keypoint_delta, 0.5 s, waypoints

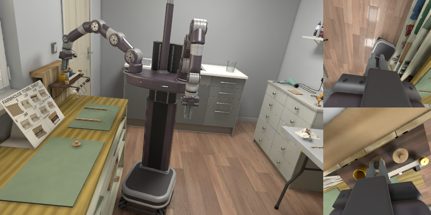R -706 438 1759, -20 98 6, 30 0 95, 14. L 204 517 1218, 1 100 0, -100 1 -1, 13. Base. Camera 739, 4 37 93, 99 -10 0

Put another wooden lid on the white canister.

R511511496505500515496499488 L500500500 B500500500
